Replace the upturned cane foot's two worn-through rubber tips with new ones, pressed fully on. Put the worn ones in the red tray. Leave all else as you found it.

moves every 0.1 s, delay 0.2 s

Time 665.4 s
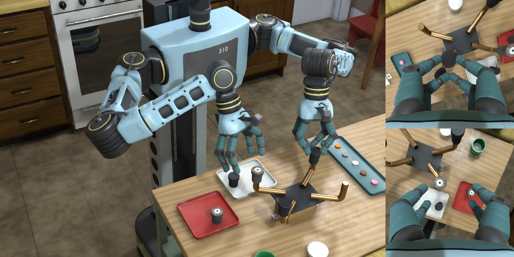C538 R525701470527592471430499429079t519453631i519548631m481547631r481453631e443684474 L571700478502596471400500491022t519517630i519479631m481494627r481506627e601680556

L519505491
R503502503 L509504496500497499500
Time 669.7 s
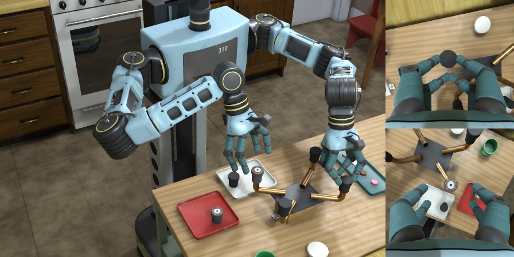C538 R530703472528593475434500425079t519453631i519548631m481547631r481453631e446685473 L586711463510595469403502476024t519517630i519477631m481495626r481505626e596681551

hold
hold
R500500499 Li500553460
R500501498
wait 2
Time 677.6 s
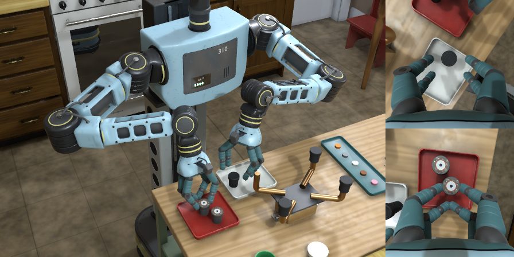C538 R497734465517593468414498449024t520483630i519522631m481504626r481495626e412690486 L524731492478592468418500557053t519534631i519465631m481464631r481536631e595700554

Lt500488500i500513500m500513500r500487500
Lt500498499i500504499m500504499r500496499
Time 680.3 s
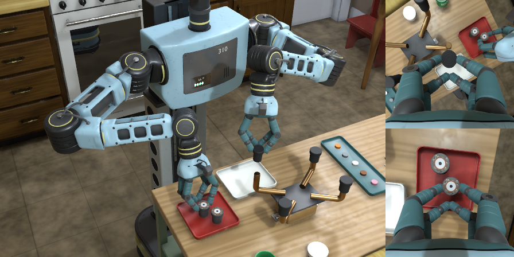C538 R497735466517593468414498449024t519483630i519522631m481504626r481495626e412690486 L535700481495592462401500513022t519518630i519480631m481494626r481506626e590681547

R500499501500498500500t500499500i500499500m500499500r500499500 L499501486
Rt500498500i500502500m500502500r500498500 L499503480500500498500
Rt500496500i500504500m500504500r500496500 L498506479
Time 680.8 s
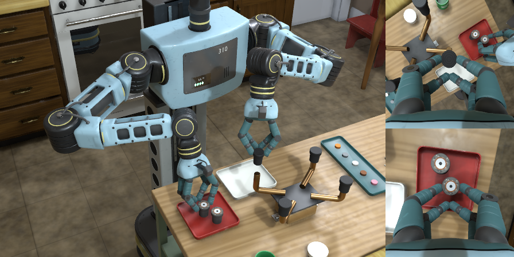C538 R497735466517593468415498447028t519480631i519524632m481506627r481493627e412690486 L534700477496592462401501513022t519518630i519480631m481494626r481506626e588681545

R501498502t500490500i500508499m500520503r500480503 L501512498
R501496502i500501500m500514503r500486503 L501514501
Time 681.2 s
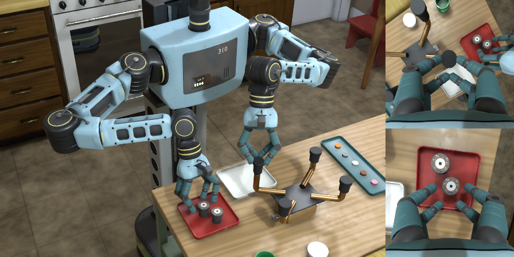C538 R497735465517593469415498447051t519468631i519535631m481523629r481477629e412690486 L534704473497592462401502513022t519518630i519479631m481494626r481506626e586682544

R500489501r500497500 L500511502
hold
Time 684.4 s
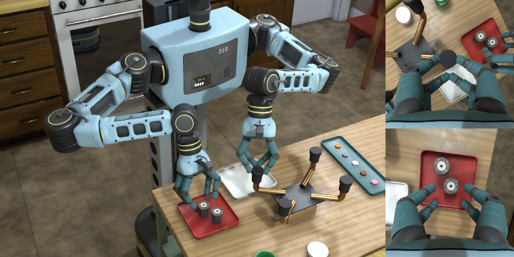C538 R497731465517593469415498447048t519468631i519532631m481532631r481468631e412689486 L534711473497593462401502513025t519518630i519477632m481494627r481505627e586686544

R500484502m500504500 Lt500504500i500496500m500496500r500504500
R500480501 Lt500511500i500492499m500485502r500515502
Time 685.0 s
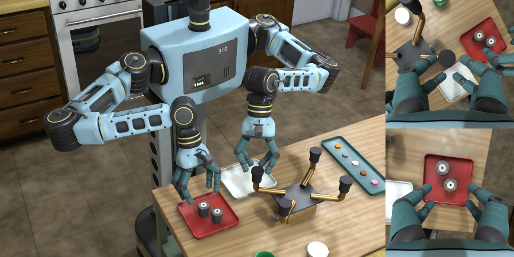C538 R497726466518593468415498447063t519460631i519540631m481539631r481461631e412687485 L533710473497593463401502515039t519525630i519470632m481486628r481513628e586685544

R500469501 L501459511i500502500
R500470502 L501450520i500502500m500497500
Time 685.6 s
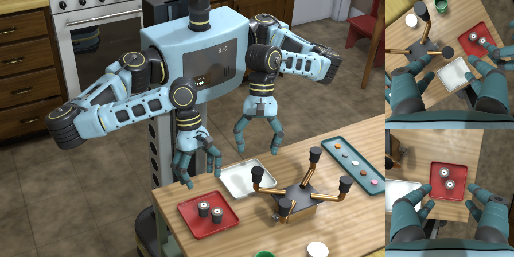C538 R497711465518593468415498447064t519460631i519540631m481540631r481460631e415684483 L534695477496593462401502515065t519540631i519459631m481461631r481539631e587677545

R500492501 Le506484508
L501494506
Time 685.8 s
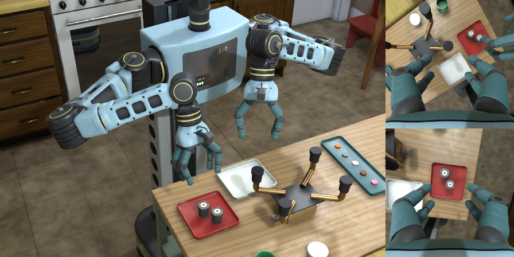C538 R497708466518593468415498447064t519460631i519540631m481540631r481460631e416683482 L534688483497592462401502515064t519540631i519460631m481460631r481539631e589671547

hold
hold
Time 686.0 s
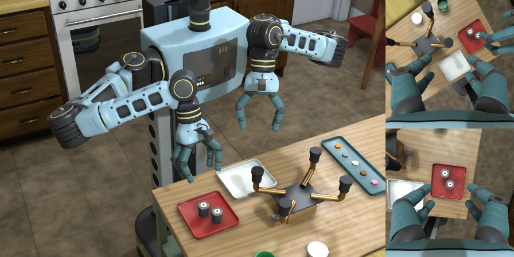C538 R497707466517593469415498447064t519460631i519540631m481540631r481460631e417683482 L535685485497592462401502515064t519540631i519460631m481460631r481539631e590668549

hold
hold
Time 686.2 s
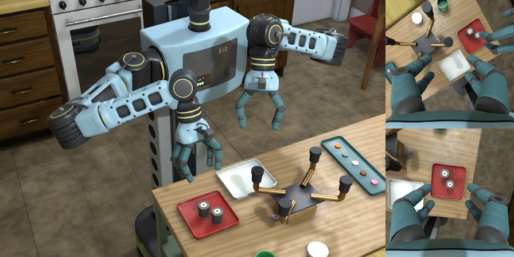C538 R497706465517593469415498447064t519460631i519540631m481540631r481460631e417683482 L535685485497592462401502515064t519540631i519460631m481460631r481539631e591667549

hold
hold
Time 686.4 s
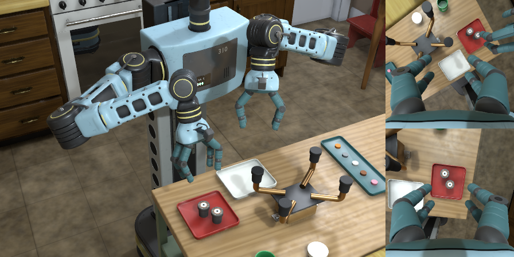C538 R497706465517593469415498447064t519460631i519540631m481540631r481460631e417683482 L535685485497593462401502515064t519540631i519460631m481460631r481539631e591667549

hold
hold
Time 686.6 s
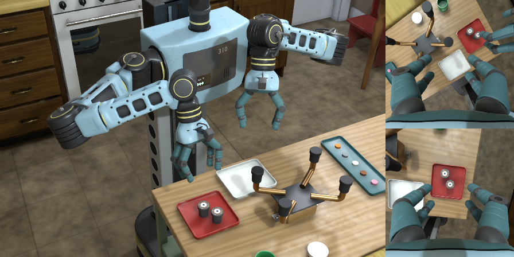C538 R497706465517593468415498447064t519460631i519540631m481540631r481460631e417683482 L535685485496593462401502515064t519540631i519460631m481460631r481539631e591667549

hold
hold
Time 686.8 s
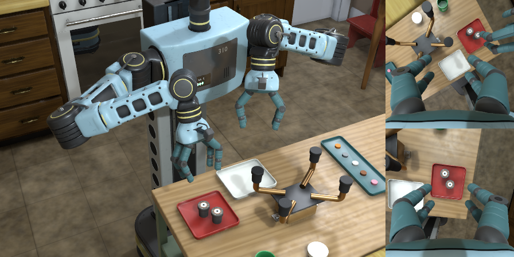C538 R497706465517593468415498447064t519460631i519540631m481540631r481460631e417683482 L535685485496593462401502515064t519540631i519460631m481460631r481539631e591667549

done
